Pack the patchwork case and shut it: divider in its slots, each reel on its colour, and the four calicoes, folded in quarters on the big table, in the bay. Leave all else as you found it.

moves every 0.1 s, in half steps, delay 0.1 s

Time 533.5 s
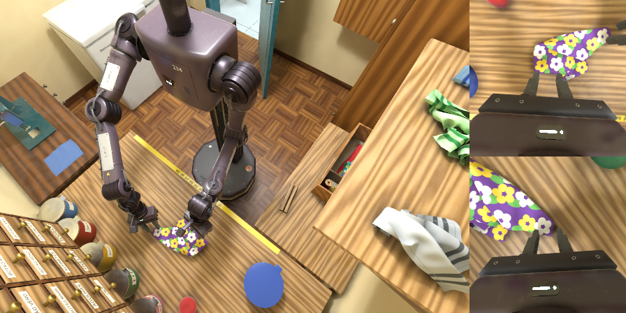C566 R396751278513592463404502471035e372656371 L449731271479593469428507569034e490700372

R503514503502500499500
R501506502
R501502504
hold
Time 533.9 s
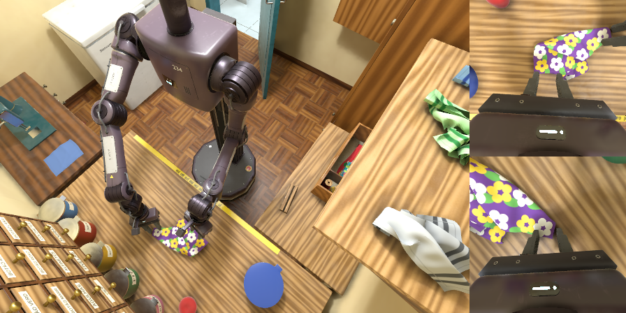C566 R397754277514593465404503471035e377657370 L449731271479593469428507569034e490700372

hold
hold
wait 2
R496496505502500501500
R496496507
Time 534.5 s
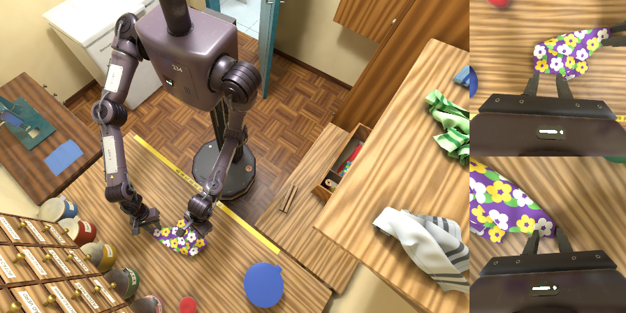C566 R397754277514593465404503471035e377657370 L449731271479593469428507569034e490700372

hold
hold
hold
R501498504
R501500504
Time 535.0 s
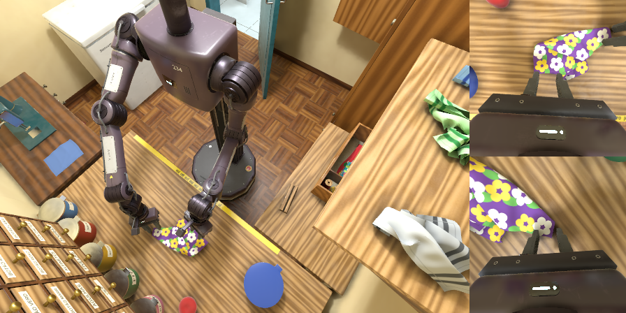C566 R396754278513593465404503471035e377657369 L449731271479593469428507569034e490700372

R501502504
hold
R499500504
R499500504
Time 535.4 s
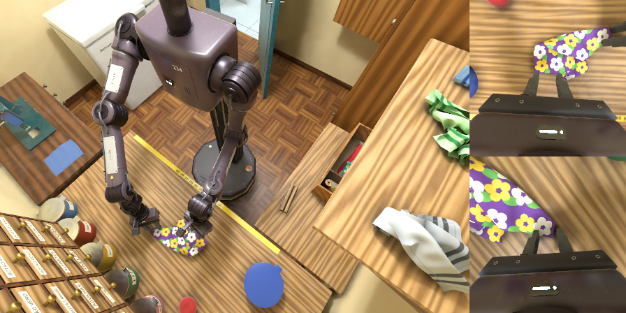C566 R396754278513593466404503471035e378657369 L449731271479593469428507569034e490700372

hold
R501500504
R503500505498500499491
R505500505
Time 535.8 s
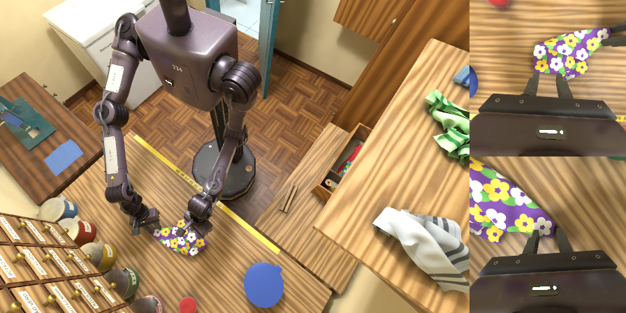C566 R396755278513593465404503471035e378658369 L449731272479593469428507569034e490700372

R509500507500500500482
R512500508
R514500508501500498474
R514500508
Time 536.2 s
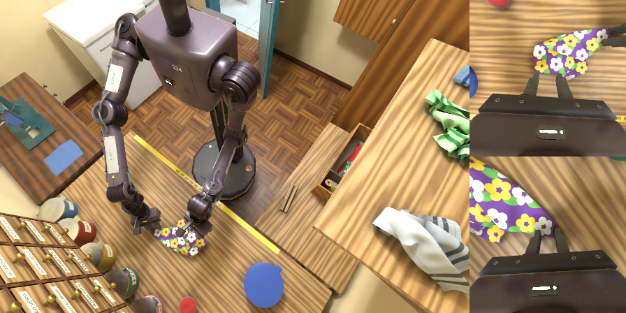C566 R397755278512593465404502472020e377658370 L448731271479593469428507569034e490700372

R514500508501498498494
R512502508501498498495
R510502507
hold
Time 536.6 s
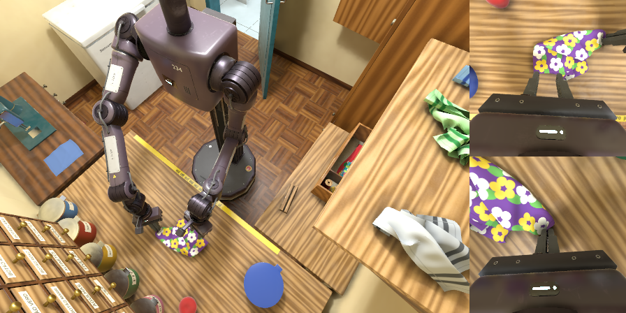C566 R399755279513593465404503471002e377658370 L449731272479593469428507569034e490700372

hold
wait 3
R500496506 L496500507501494502500
R496492507500498500500 L492504512501490502500
R483484508499496502500 L487506517502484501500
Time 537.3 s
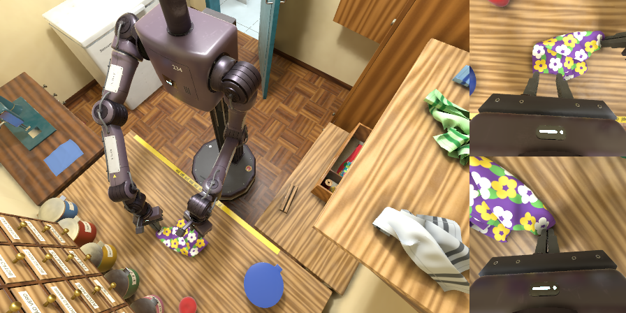C566 R400755279514593465404503471002e377658370 L448732272479593469426505567034e490700372

R477478508498494501500 L481506522504480501500
R472474511498492499500 L476506525505476504500
R471472513500492500500 L473510528505472504500
R471470513499492502500 L471512529505472504500
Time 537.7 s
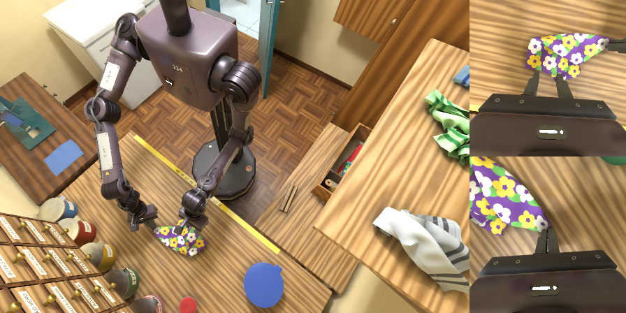C566 R395750280515593465406502466002e371656372 L444733276482593468416502554034e496701372

R473472513499490502500 L470512527505472504500
R472472517498486501500 L468512524504472501500
R472472519498484499500 L469512522502472499500
R473472523499482498500 L466514524502472499500
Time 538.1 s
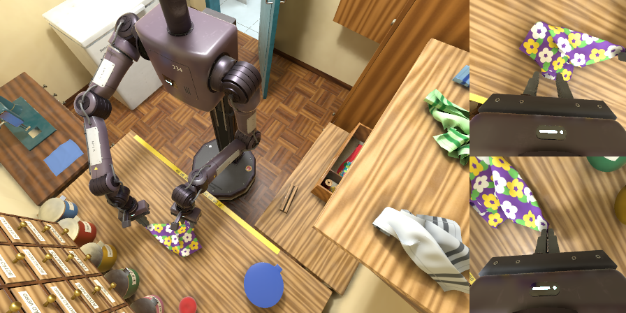C566 R388744283516592466409500458002e363653375 L437737282488594468406500534034e503700367

R475470524499482498500 L464514523502472501500
R474472526498482499500 L465514521502470501500
R475472524498482499500 L467514522502472501500
R477476523498484499500 L469512520502476501500
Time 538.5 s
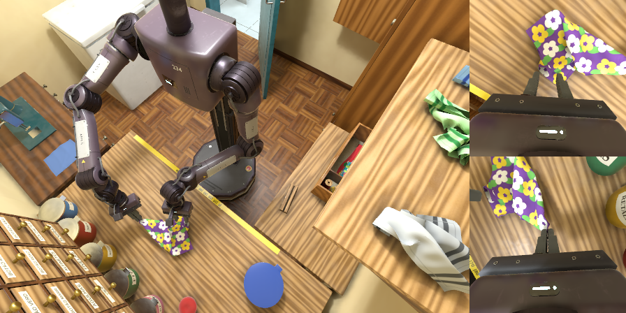C566 R383739287521592467415501447002e355649380 L430740286495595468401500515034e505699357

R480480519498486499500 L475510516502480501500
R487484515499490498500 L482506512500484500500
R493488509501494498500 L489504509500490500500
R496494505500496500500 L495502505
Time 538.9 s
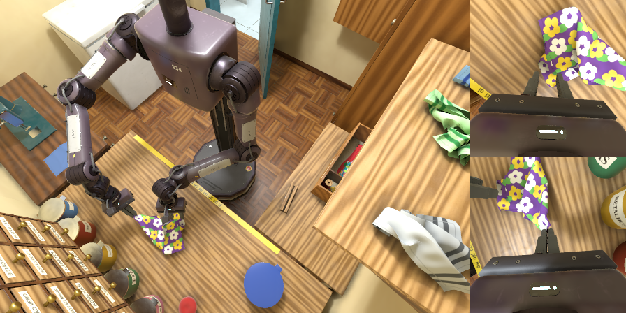C566 R378734291526591468422501438002e350647383 L424743289501595468400500497034e502697351

L499500504
hold
L501498502500500500500
hold
hold
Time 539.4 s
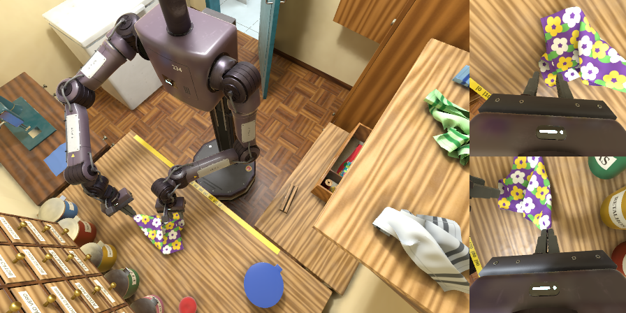C566 R378734291526591469422501437002e349646383 L423743289501595469400500496034e501697350

hold
R503498503
hold
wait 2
L499498502500506500500
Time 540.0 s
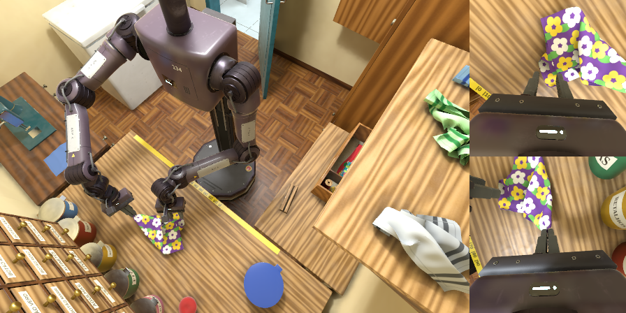C566 R378734291526591469422501437002e349646383 L423743289501595469400500496034e501697350

L499500504500512500500
L498502506501520498500
L496502507501528498500
L494502507500534500500
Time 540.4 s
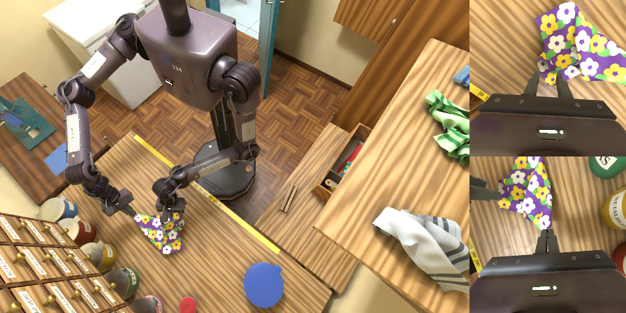C566 R378734291526591469422501437002e349646383 L423743290498595469400501508034e501698352

L493504509500536500497
L494504507499536498500
L493504509499538498500
R502500501 L493504509501538498500
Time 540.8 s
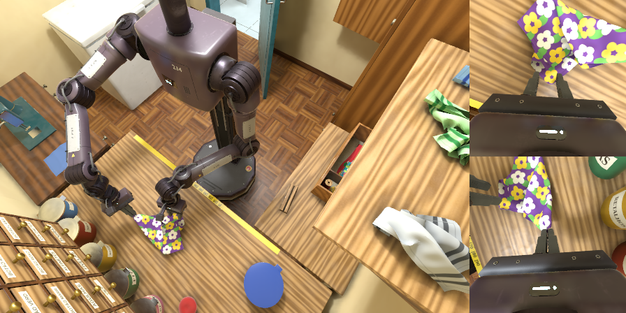C566 R378734292526591469422501437002e349646383 L421744291491595470407502536034e501699358

L493506509501536498500
L491508510500536500500
L493508510500536500500
L493508509499538498500
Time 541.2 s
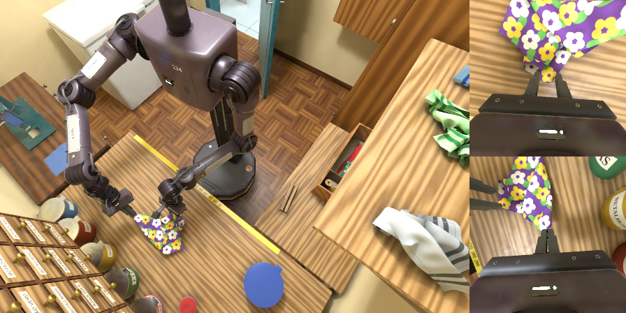C566 R378734291526591469422501437002e350646383 L419746293484595475421502561031e499700363

L495510509499538498500
L498510508501536498500
L496508507501534498500
L496508505500528500500
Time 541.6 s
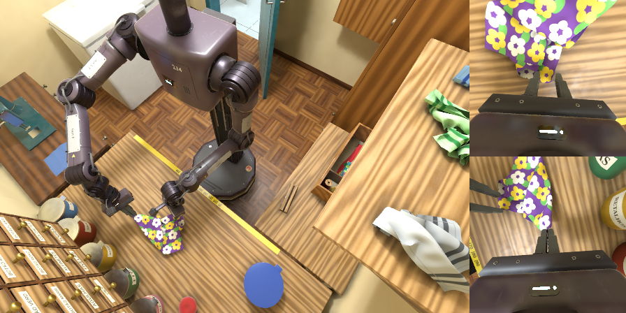C566 R378734291526591469422501437002e350646383 L418749294479596480441504581031e496701368

L499510504500520500500
L501516504500512500500
L501516502500508500500
L502514501
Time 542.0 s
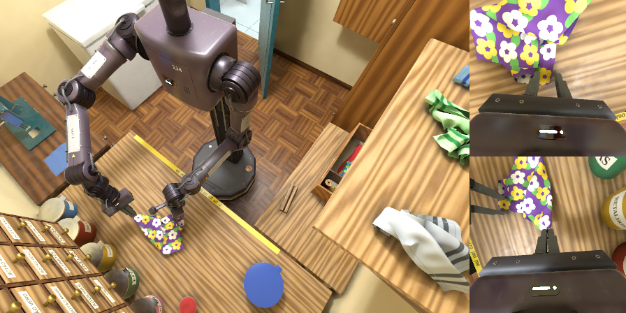C566 R378734291526591469422501437002e350646383 L418752295476596483453504588031e494701369

L500510500498502499500
hold
hold
L501498502
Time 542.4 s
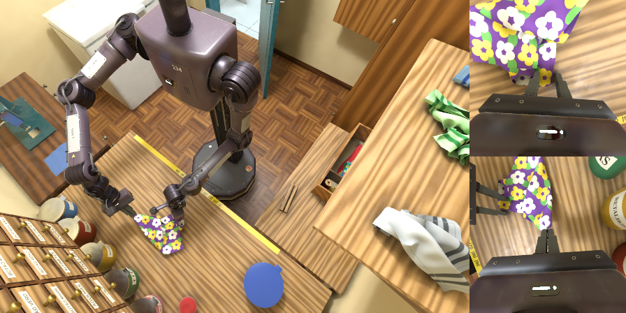C566 R378734291526591469422501437002e350646383 L417754295476596483455505589031e494701368

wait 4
L502498501
hold
hold
hold
L501500502
L501504502
L501506502
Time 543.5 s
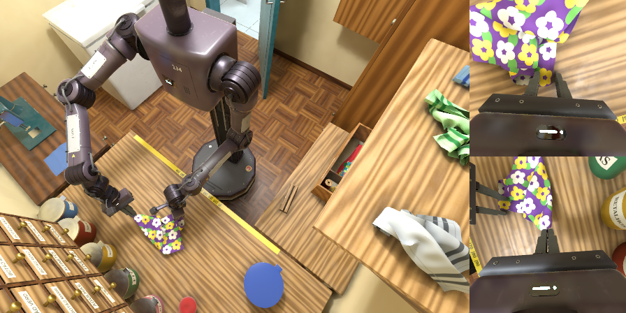C566 R378734291526591469422501437002e350646383 L418754295476596483455505589031e495701368

L502506501
L502506501
L501508502
hold
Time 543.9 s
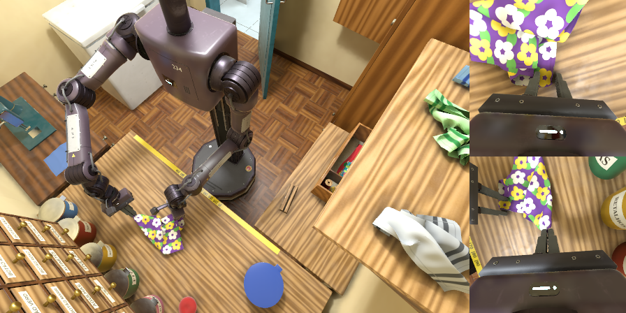C566 R378734291526591469422501437002e350646383 L418755295476596483455505589031e495701368

hold
L502508501500500500492
L503508497
L505506495500500500484
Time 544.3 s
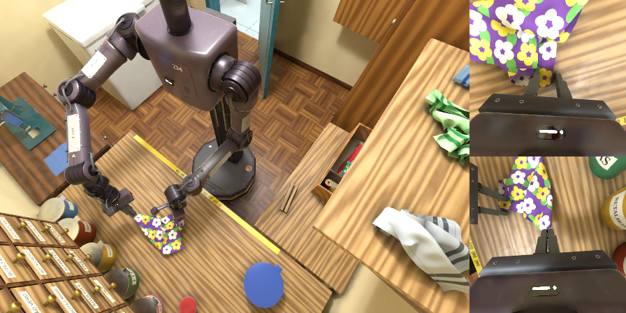C566 R378734291526591469422501437002e350646383 L418755295476595483455504589032e494701368

L507506491
L507506490501500498477
R502498501 L507506491
L507506498500500500494
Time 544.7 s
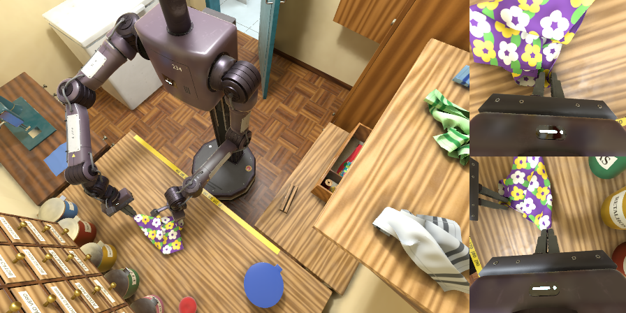C566 R378734291526591469422501437002e350646383 L418755293476596484455504589010e493700368

L507506496500500500495
L507508498
L506508500
hold
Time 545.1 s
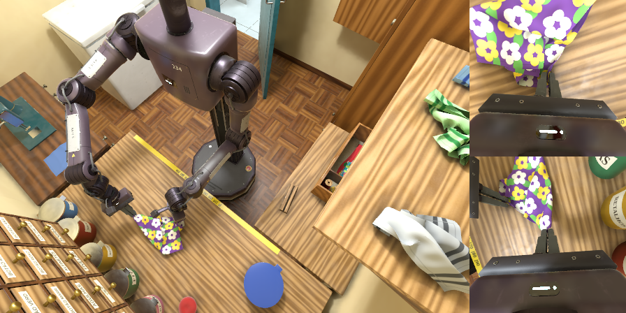C566 R378734292526591469422501437002e350646383 L418755292475595483455504589005e493700368

L506508502500498500490
L506508502
L505508504501500498500
hold
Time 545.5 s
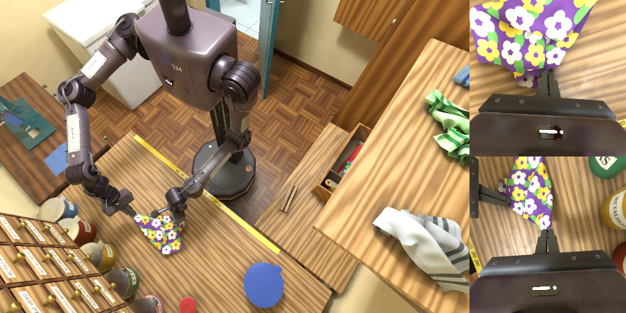C566 R378734291526591469422501437002e350646383 L419755292475595483455504589002e493700368

hold
R501496504499500502500 L506502502499504498500
R500492506496498505500e493490502 L506494500497508495500
R499486510493496509500 L506484500494512492500
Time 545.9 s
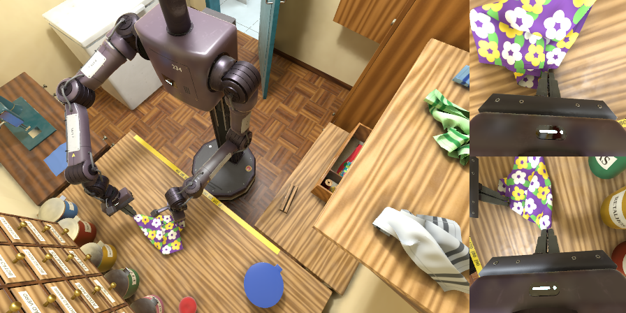C566 R378734292526591468423500437002e349646383 L419754292476595482457506590002e494700367

R498482514493496509500 L506474500489518488500
R498478516493496510500 L505466497487522488500
R499476516492494512500 L504460495485524487500
R499476518492494512500 L504458495485524487500
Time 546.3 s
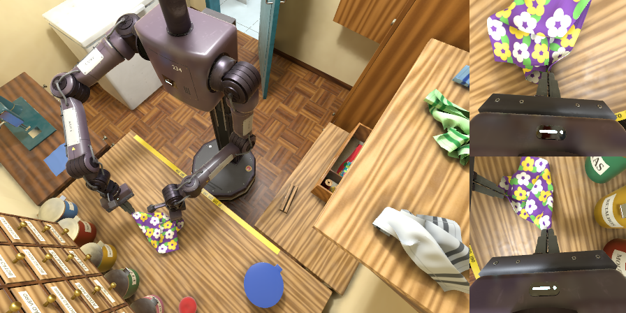C566 R378730294520591464425490434002e345643387 L420749291481596477471517594002e498700363

R498474520492494512500 L505456495485524487500
R501470519492494512500 L505452495485524487500
R501468519490494512500 L506450493485524487500
R501468519490494514500 L506450493482522491500
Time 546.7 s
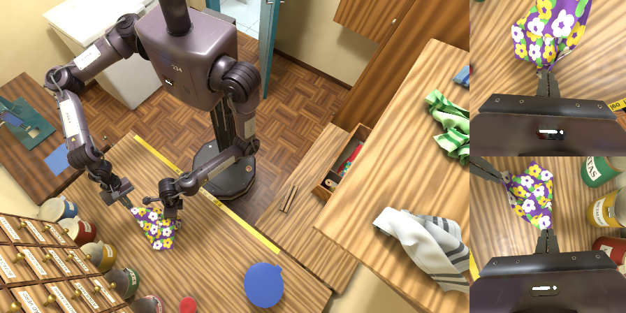C566 R377724298513590459430479432002e341640392 L421738289486594469491530595002e502699358

R501466517489494516500 L506450493479522494500
R504462516487494517500 L506446493478522496500
R504460516485494517500 L507442491477520500500
R503456518485494517500e486476519 L506438493477520500500
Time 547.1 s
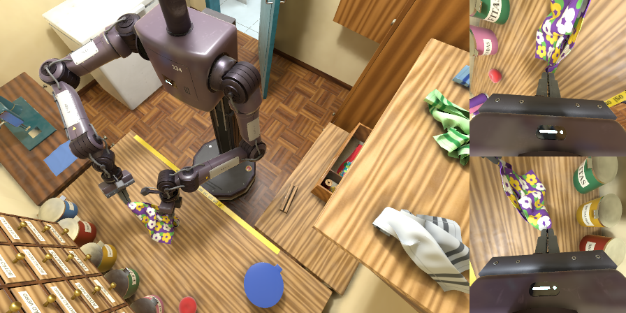C566 R378716302504587451436465432002e337637397 L422727287484589457508545589002e507697352

R503452518487494517500 L506434493477520500500
R505448518487492517500 L506434493477520500500
R505448518485492517500 L508434492477520500500
R505448518485494515500 L508434494481520503500
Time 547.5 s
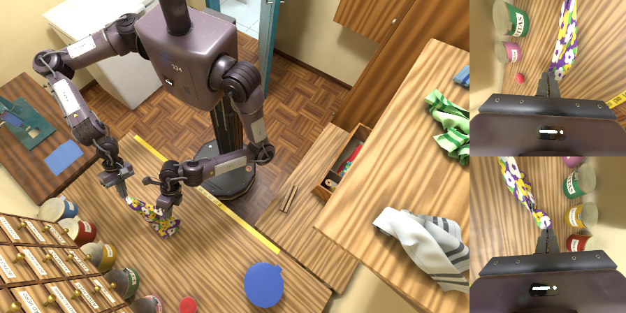C566 R378706305496581442445450433002e334632401 L423713286476580445521560577002e515694347

R506448516485496515500 L507434496484518504500
R508446517484496514500 L505434497488516505500
R506444516484496512500 L505434497488516505500
R506444516486496513500e495474511 L505434497488516505500
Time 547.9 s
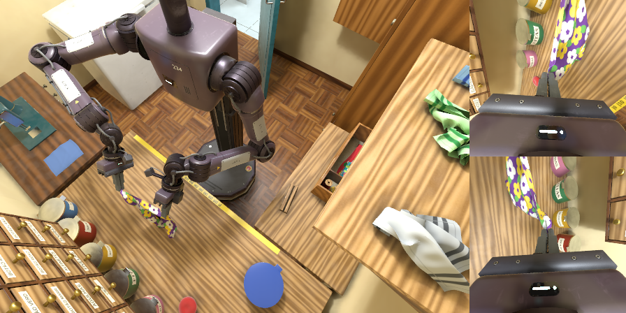C566 R380694309490573433454436438002e332628406 L424698284466573440529568567002e516695350

R506446516486496513500 L507434498488516505500
R507452512486496513500 L509442498491514504500
R506458510488498511500 L507452498493512504500
R504470509492498506500 L504464499493508502500
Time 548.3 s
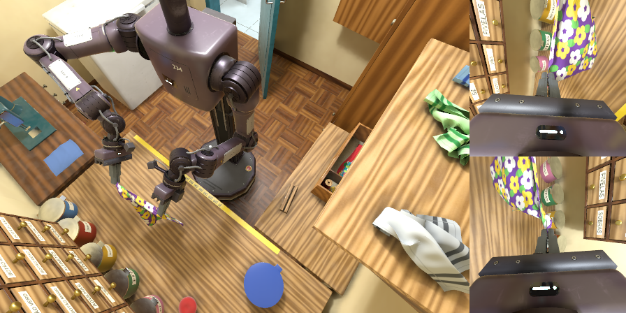C566 R381684311486565426461427443002e331624409 L426686284457567440534574558002e500700364

R504480507495498505500 L504476499496504501500
R505488504 L504488499498502501500
hold
L504498501
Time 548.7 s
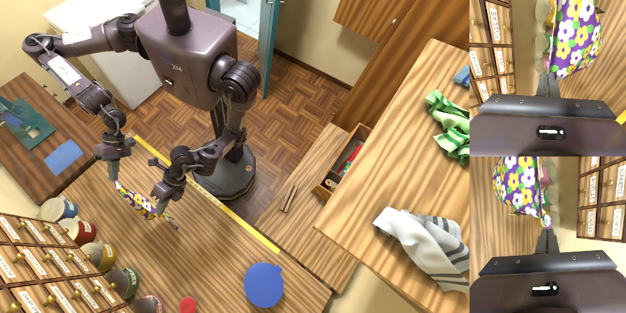C566 R381679312484561423465423446002e331623410 L426681283453565440535576554002e489700370

hold
hold
hold
hold
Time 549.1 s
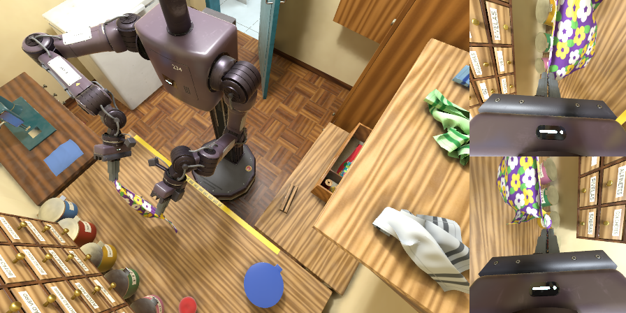C566 R381679312484562423465423446002e331623410 L426681283453564439535576554002e489700370

hold
hold
hold
hold
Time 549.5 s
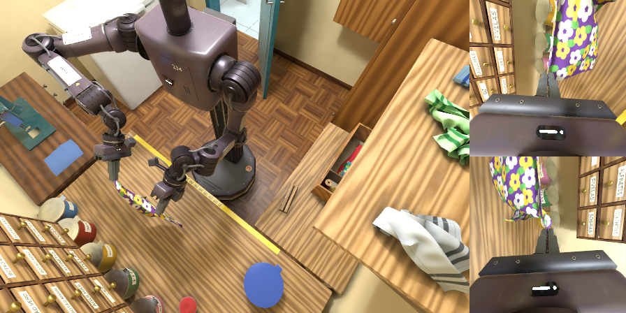C566 R381679312484562423465423446002e331623410 L426681283453564439535576555002e489700370

hold
hold
hold
hold
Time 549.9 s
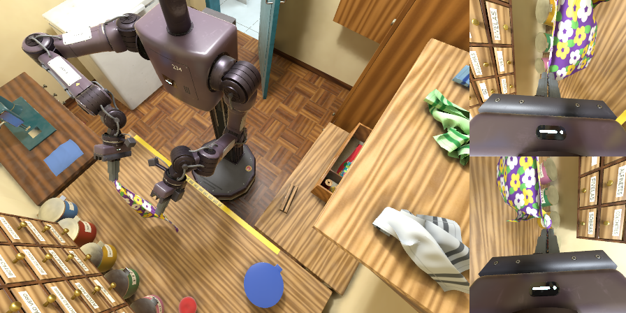C566 R381679312484562423465423446002e331623410 L426681283453565439535576555002e489700370

hold
hold
hold
hold
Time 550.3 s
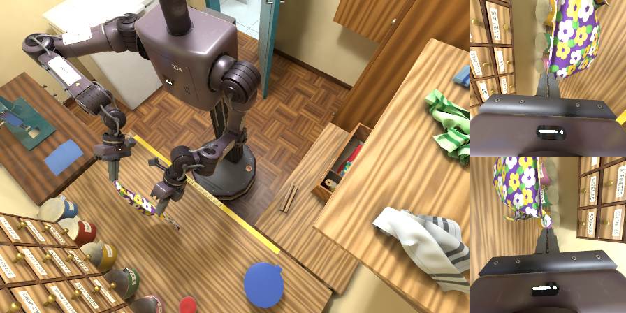C566 R381679312484562423465423446002e331623410 L426681283453564439535576555002e489700370

hold
hold
hold
hold
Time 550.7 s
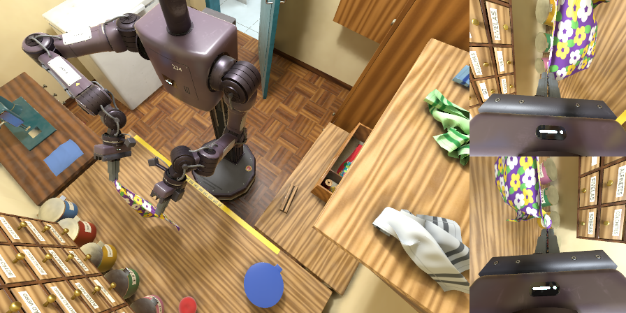C566 R381679312484562423465423446002e331623410 L426681283453564439535576555002e489700370

hold
hold
hold
hold
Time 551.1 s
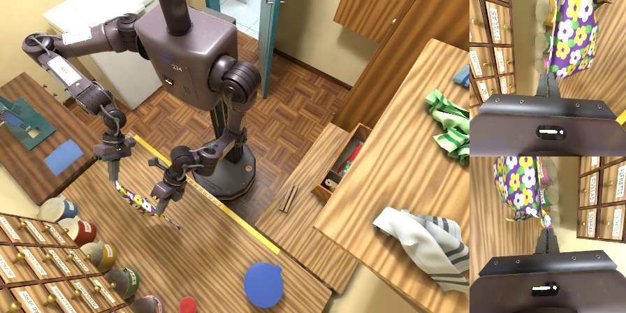C566 R381679312484562423465423446002e331623410 L426681283453564439535576555002e489700370

hold
hold
hold
hold
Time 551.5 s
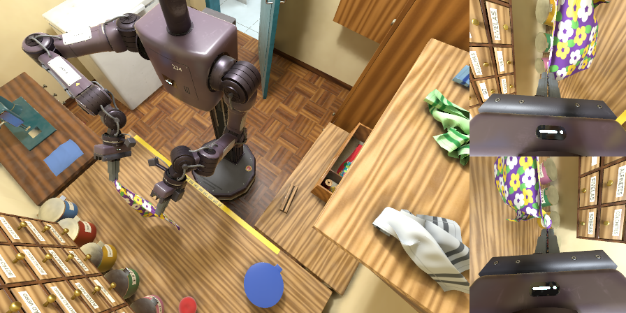C566 R381679312484562423465423446002e331623410 L426681283453564439535576555002e489700370

hold
hold
hold
hold
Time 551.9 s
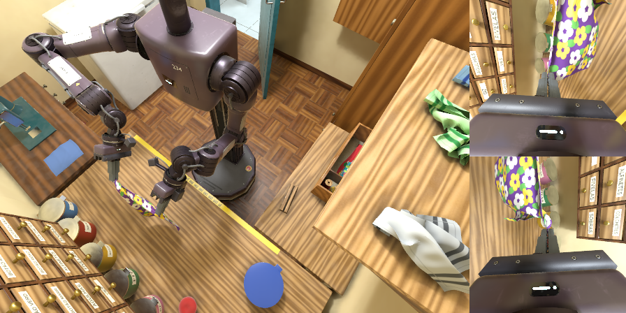C566 R381679312484562423465423446002e331623410 L426681283453564439535576555002e489700370

hold
hold
hold
hold
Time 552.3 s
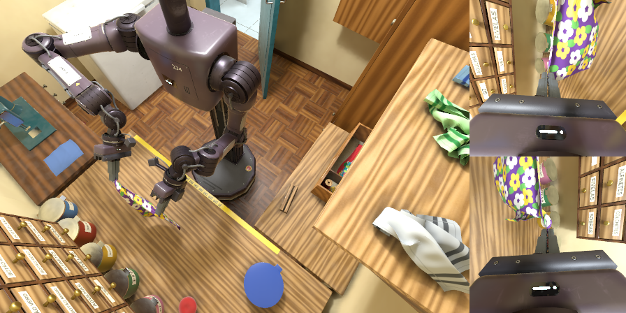C566 R381679312484562423465423446002e331623410 L426681283453564439535576555002e489700370

hold
hold
hold
hold
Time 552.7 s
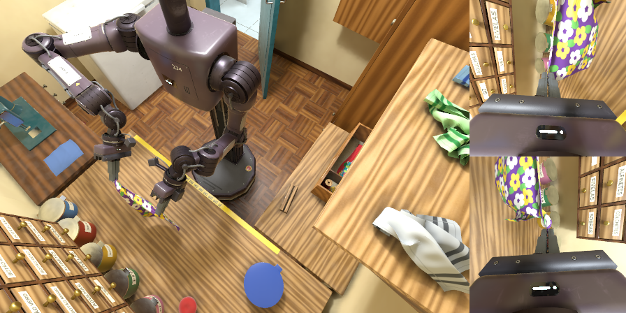C566 R381679312484562423465423446002e331623410 L426681283453564439535576555002e489700370

hold
hold
hold
R501500502501504502500
R499500504503508505500
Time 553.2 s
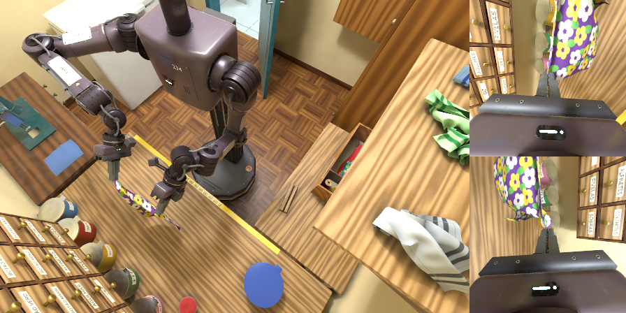C566 R381679312484562423465423446002e331623410 L426681283453564439535576555002e489700370

R499500504504510507500 L504498501
R499500504506514510500
R498502506507518512500e537472429 L503496503
R496502507509518513500e547452424 L505496504
